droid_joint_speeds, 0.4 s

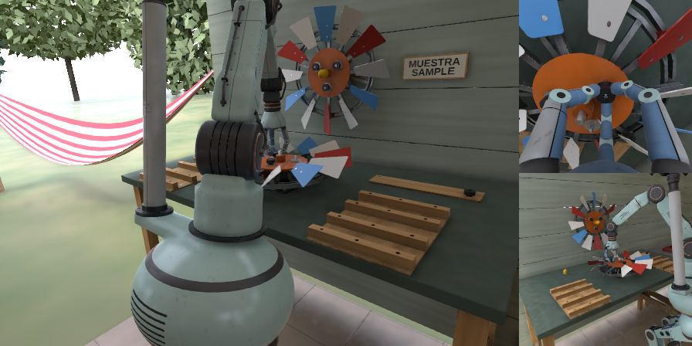R joints -31 20 101 -6 50 46, 403 247 105, 0 1 -100, 98 -21 0, 21, tips 0 -17 145, 17 7 145, -16 11 145. Torso joints 200. Base. Camera -472 -474 390, 70 64 -31, 66 -75 -6

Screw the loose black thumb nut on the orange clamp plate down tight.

[0.00, 0.00, 0.00, 0.00, 0.00, 0.30, 0.84, 0.000, 0.000, 0.000, -0.002, 0.002, 0.000, 0.000, -0.002, -0.003, 0.000, 0.000, 0.000, 0.000]
